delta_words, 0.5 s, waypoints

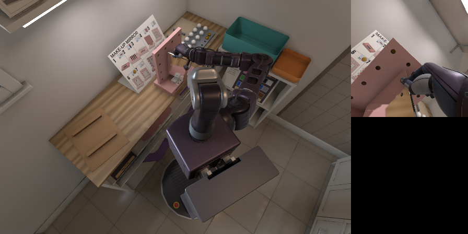R -21 767 751, -33 87 37, -59 -49 64, 0, tips 32 47 98, 19 43 105, 4 31 99, -9 36 47, -18 35 43. Base. Camera 1817, -3 90 43, 100 4 0

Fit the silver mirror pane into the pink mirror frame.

R left 6 down 2 away 4 tipnear 1 tipright 1t485510496i498489495m500500500r501499500l501499501 B500501500
